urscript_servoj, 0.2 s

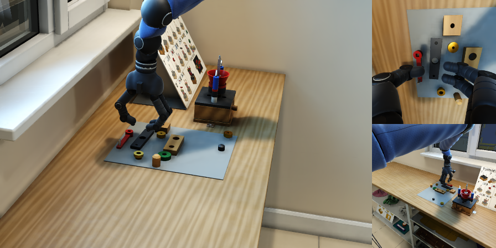R joints 102 8 -126 75 -58 18 -24, 900 15 55, 4 1 -100, -100 -6 -4, 36, tips 0 -30 159, 15 28 160, -15 28 160. Torso joints 642. Base. Camera 261 1483 814, 29 -86 -42, -94 -35 6
servoj([1.7827, 0.1345, -2.1980, 1.3170, -1.0132, 0.3082, -0.4166])
rq_move(195)
set_thumb([0.000, -0.030, 0.159])
set_index([0.015, 0.028, 0.160])
set_middle([-0.015, 0.028, 0.160])
set_torso([0.642])
set_base([0.000, 0.000, 0.0000])

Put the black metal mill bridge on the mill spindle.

servoj([1.7679, 0.1254, -2.1988, 1.3070, -1.0085, 0.3005, -0.4146])
set_base([0.000, 0.000, 0.0002])
